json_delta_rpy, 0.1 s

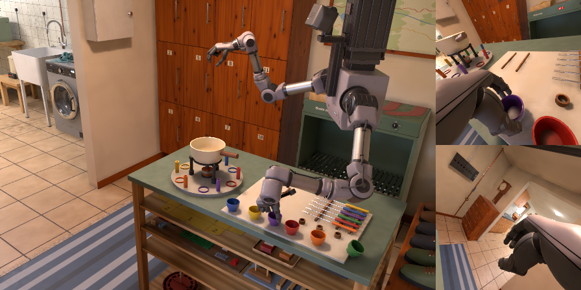R 644 -406 500, 46 -2 -89, 89 9 45, 30, tips 15 25 125, 22 69 125, 5 70 125, -11 40 66, -27 38 59. L 369 384 54, -30 -8 -95, -26 97 0, 59, tips 15 -9 125, 24 -83 125, 5 -83 125, -11 -40 66, -27 -38 59. Base. Camera 617 1672 931, 0 -91 -41, -100 -1 3

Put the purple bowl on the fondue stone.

{"left": {"position": {"x": 0.0, "y": 0.2, "z": -1.8}, "grip": 0.38, "thumb": {"thumb_x": 0.0, "thumb_y": -2.3, "thumb_z": 0.0}}}
